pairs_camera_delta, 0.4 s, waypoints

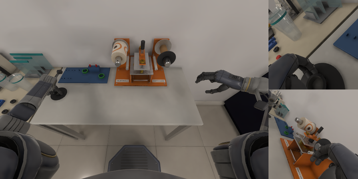R 353 -18 515, -36 27 89, -67 -74 -5, 60, tips 15 9 124, 24 84 125, 6 84 125, -10 40 66, -22 39 60. L -596 23 781, 2 53 85, 96 22 -16, 44, tips 15 -16 124, 24 -75 125, 6 -75 125, -10 -40 61, -21 -40 56. Base. Head 0 54. Camera 670, 0 -58 -81

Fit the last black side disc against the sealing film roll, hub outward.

R: position x=+0 y=+0 z=+0 grip=-1 thumb thumb_x=+0 thumb_y=+0 thumb_z=+0 index index_x=+0 index_y=+0 index_z=+0 middle middle_x=+0 middle_y=+0 middle_z=+0 ring ring_x=+0 ring_y=+0 ring_z=-1 little little_x=+0 little_y=+0 little_z=+0 | L: position x=+24 y=-32 z=-45 rotation rx=+3.5 ry=-0.7 rz=+3.4 grip=-15 thumb thumb_x=+2 thumb_y=-22 thumb_z=-4 index index_x=-1 index_y=+11 index_z=-2 middle middle_x=+0 middle_y=+11 middle_z=-3 ring ring_x=+0 ring_y=-1 ring_z=-4 little little_x=+0 little_y=-1 little_z=-3
